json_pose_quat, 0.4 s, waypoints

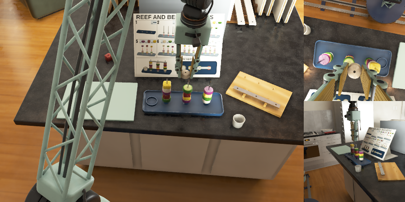R 632 -308 210, -1 3 -100, -4 100 3, 34. Camera -220 -251 1018, 65 6 -76, 9 -100 -1
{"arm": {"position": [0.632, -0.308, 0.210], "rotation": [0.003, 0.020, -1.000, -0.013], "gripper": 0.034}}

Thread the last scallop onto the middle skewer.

{"arm": {"position": [0.636, -0.325, 0.205], "rotation": [0.000, 0.019, -1.000, -0.002], "gripper": 0.031}}
